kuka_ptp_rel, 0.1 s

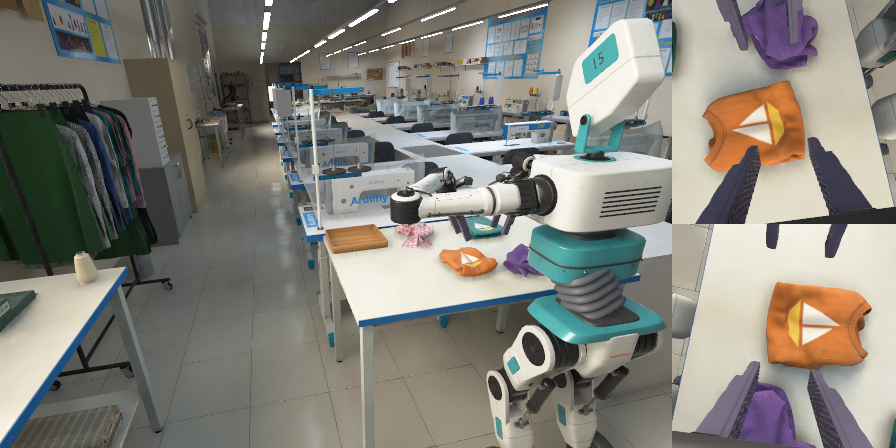R joints 86 9 -82 108 -96 87 4, 346 78 182, 4 21 -98, 100 6 6, 55. L joints 62 85 -60 132 -75 72 -43, 334 234 181, 7 -43 -90, -100 -7 -5, 55. Torso joints 355. Base. Camera -823 889 743, 92 -14 -37, -17 -98 -5

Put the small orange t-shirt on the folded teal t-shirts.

R: PTP_REL {A1 -1.71, A2 -0.49, A3 -2.07, A4 0.08, A5 -2.75, A6 -1.78, A7 0.01}
L: PTP_REL {A1 -2.46, A2 -0.21, A3 -1.73, A4 1.25, A5 -3.90, A6 -3.38, A7 1.20}
